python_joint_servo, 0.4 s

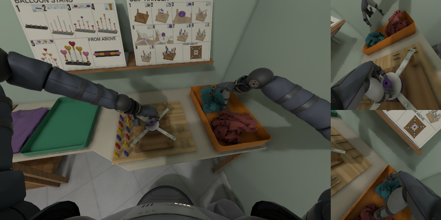R joints 65 64 -61 107 68 -64 23, 564 -287 220, 0 1 -100, 95 32 0, 92, tips 15 -7 124, 24 101 125, 6 100 125, -10 40 66, -21 40 60. L joints 115 29 -144 113 63 -11 44, 477 74 129, -1 -1 -100, -51 86 0, 21, tips 16 -22 124, 15 -72 125, 6 -44 68, -10 -40 61, -21 -40 55. Torso joints 708. Base. Head 0 49. Camera 128 -1 637, 66 0 -75, 0 -100 0
right.servo_j([1.138, 1.117, -1.067, 1.863, 1.187, -1.123, 0.404])
right.gripper.move(0.092)
right.move_thumb(0.015, -0.007, 0.124)
right.move_index(0.024, 0.101, 0.125)
right.move_middle(0.006, 0.100, 0.125)
right.move_ring(-0.010, 0.040, 0.066)
right.move_little(-0.021, 0.040, 0.060)
left.servo_j([2.010, 0.509, -2.507, 1.976, 1.101, -0.184, 0.763])
left.gripper.move(0.021)
left.move_thumb(0.016, -0.022, 0.124)
left.move_index(0.015, -0.072, 0.125)
left.move_middle(0.006, -0.044, 0.068)
left.move_ring(-0.010, -0.040, 0.061)
left.move_little(-0.021, -0.040, 0.055)
torso.move(0.708)
base.move(0.000, 0.000, 0.000)
head.move(0.000, 0.853)

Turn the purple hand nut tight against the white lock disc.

right.servo_j([1.137, 1.119, -1.067, 1.860, 1.191, -1.119, 0.399])
left.servo_j([1.733, 0.638, -2.124, 2.117, 0.713, -0.881, 1.441])
left.move_thumb(0.015, -0.021, 0.124)
left.move_index(0.015, -0.071, 0.125)
left.move_middle(0.006, -0.044, 0.073)
left.move_ring(-0.010, -0.040, 0.064)
left.move_little(-0.021, -0.040, 0.056)
